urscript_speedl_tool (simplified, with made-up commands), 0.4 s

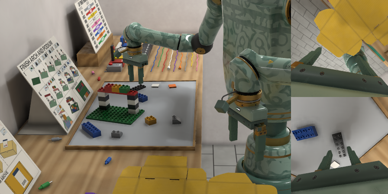R -79 679 1891, -1 100 0, -71 -1 71, 48. L 224 568 1040, 0 100 0, -35 0 94, 110. Base. Camera 736, -2 37 93, 100 6 0

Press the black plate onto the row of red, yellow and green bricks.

right: speedl(in_tool([0.007, 0.006, 0.050, 0.00, 0.00, -0.02]), a=5)
right: rq_move(145)
left: speedl(in_tool([0.000, 0.000, 0.000, 0.00, 0.00, 0.00]), a=5)
left: rq_move(0)
set_base([0.000, 0.000, 0.000])
